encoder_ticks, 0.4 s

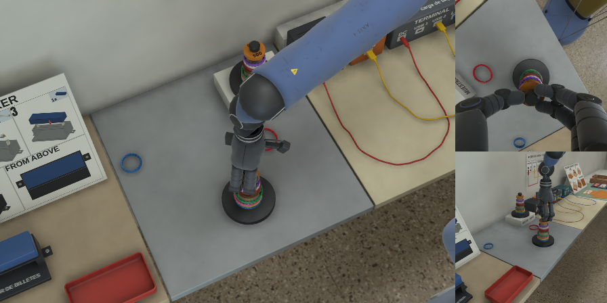R joints 122 17 -111 115 -66 23 59, 633 42 142, 0 1 -100, -63 78 1, 15, tips 0 -21 158, 15 15 159, -15 18 160. Torso joints 600. Base. Camera 46 493 1584, 40 -27 -88, -61 -79 -3
3438,2239,782,3358,1295,2306,2717,15,0,-21,158,15,15,159,-15,18,160,600,0,0,2048

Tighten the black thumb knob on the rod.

3409,2247,817,3353,1255,2295,3145,0,0,-9,152,15,7,155,-15,6,154,599,0,0,2048
